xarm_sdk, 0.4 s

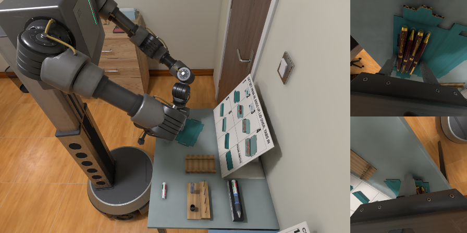R 358 -144 24, 44 0 -90, -74 57 -36, 0. L 417 -51 17, -18 -29 -94, 85 -53 0, 62. Camera 374 -772 923, 4 66 -75, 99 -10 -3
right.set_servo_cartesian([358.4, -144.4, 24.2, -158.0, 14.3, -122.0])
right.set_gripper_position(0)
left.set_servo_cartesian([417.5, -51.3, 17.4, 180.0, 19.7, 57.9])
left.set_gripper_position(480)

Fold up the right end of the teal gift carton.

right.set_servo_cartesian([369.4, -128.1, 33.1, -158.3, 14.8, -121.9])
right.set_gripper_position(1)
left.set_servo_cartesian([416.8, -52.1, 13.2, 179.8, 19.9, 57.9])
